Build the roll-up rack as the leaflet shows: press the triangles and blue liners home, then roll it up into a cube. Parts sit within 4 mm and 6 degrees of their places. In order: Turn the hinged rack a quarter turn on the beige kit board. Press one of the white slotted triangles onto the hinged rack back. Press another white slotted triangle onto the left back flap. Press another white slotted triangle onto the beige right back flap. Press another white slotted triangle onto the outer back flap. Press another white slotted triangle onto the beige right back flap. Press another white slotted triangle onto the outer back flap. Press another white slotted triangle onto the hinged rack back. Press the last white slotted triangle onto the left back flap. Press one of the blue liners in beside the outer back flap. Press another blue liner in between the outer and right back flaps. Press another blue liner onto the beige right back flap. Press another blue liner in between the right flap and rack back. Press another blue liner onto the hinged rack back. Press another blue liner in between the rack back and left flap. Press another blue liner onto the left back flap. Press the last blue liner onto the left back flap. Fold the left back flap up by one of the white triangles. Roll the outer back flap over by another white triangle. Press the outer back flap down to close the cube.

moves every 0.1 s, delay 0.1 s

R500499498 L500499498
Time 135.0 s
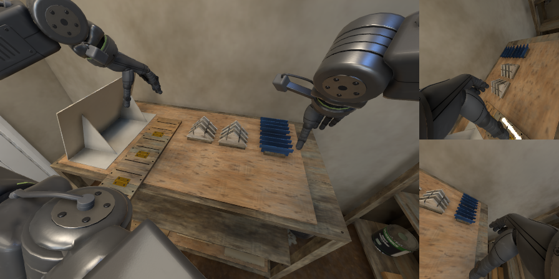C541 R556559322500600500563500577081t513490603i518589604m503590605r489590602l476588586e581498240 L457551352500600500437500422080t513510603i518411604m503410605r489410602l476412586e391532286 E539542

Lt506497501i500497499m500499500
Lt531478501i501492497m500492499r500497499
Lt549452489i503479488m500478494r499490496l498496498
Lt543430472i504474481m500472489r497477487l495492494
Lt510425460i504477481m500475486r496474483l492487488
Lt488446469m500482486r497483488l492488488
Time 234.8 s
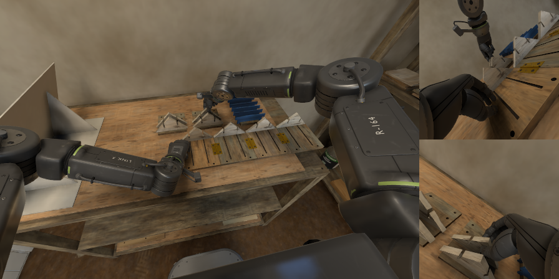C549 R499613388483598497482500598009t513528604i520550605m506550605r491534556l482533550e568546322 L479623339503591542493542410006t513470604i520451605m506451605r492466555l482467550e407562293 E489550

Rt500502500i499500500m499499500
Rt501508498i499499499m499498499r500500499l500500499
Rt501513496i499497499m499497498r500500497l500500498
Rt501513495i499495498m500495497
R500499500t501512496i499493498m500493497l501500498 Lt497512501
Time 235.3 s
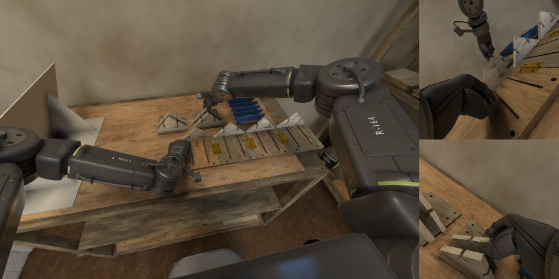C549 R499613388483598497482500598007t513530604i520550605m505550605r491534554l482533548e568546322 L479623339503591542493542410006t513469605i520451605m506451605r492466555l482467550e407562293 E489550

R500492500r500500498l501500498e498494500
R500481500r500500498e500489499
R499464499i499494498r500500498l500500498e502480497
R501451498e506476495
R510447491m499494498r500500498l500500498e516473491
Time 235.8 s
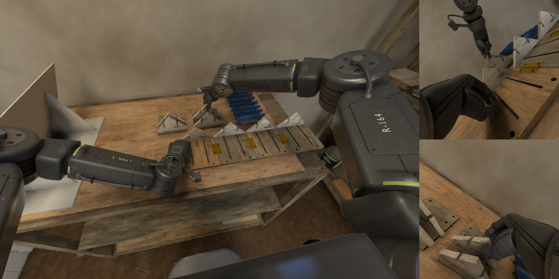C549 R499605388483598497482500598007t513530604i520549605m505549605r492533551l482533546e569543322 L479623339503591542493542410007t513470604i520451605m506451605r492466555l482467550e407562293 E489550

R522453483
R536469473
R547484466m500494497r500501498l500501499
R553495461
R555499460e558501466
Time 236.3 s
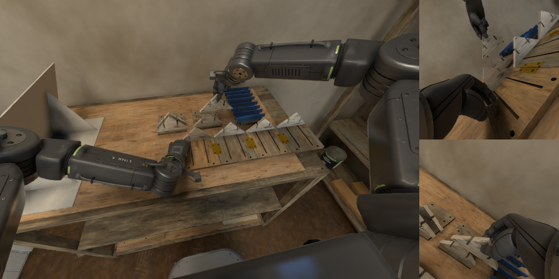C549 R511590379483598498482499598007t513530604i520549605m505549605r492534549l482534544e582534315 L479623339504591542493542410006t513470604i520451605m506451605r492466555l482467550e407562293 E489550

R556500459e556505462
R556501459499499499500e554509458 Lt498511503
R555501458e552513454
R555501459
R555501459
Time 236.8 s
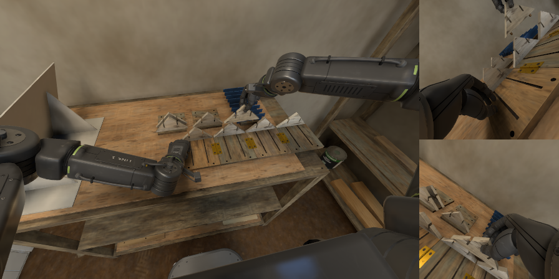C549 R534590362483598498482499598007t513530604i520549605m505549605r492534548l482534544e606536299 L479623339503591542493542410006t512470605i520451605m506451605r492466555l482467550e407561293 E489550

R555501459
R555501459 Lt498512502
R553503460
R543512467
R531522476 Lt499513501
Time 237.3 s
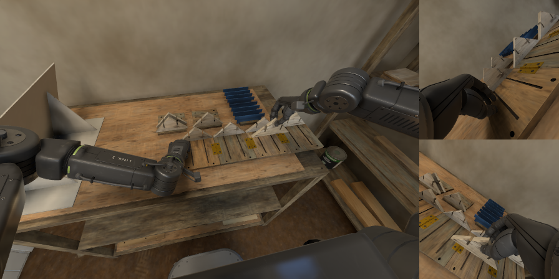C549 R557591346483598498482499598007t513530604i520549605m505549605r492534548l482534543e623549274 L479623339503591542493542410006t512470605i520451605m506451605r492466555l482467550e407562294 E489550

R517530487
R507533494
R502530498
R501525498
R500516499
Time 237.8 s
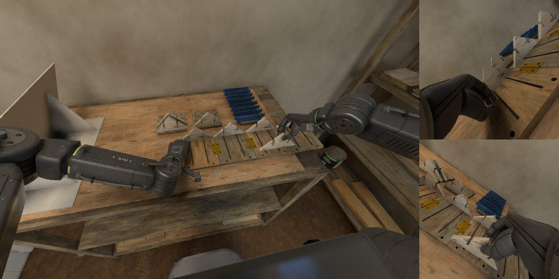C549 R563603341483599497481500598007t513530604i520549605m505549605r492534548l482534544e626556264 L479623340503591542493542410007t513470604i520451605m506451605r492466555l482467550e407562293 E489550

R499508499
hold
Lt499511502
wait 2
Lt499511503
hold
Rt500512496r500501499l500501499
R498499500
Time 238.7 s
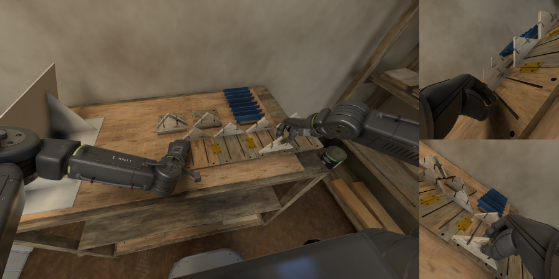C549 R564606341483599497482500598007t513530604i520549605m505549605r492534548l482534544e626556264 L479623340503591542493542410006t513470604i520451605m506451605r492466555l482467550e407562294 E489550

hold
hold
hold
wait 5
R500504500501500501500 Lt499512501
R501508500
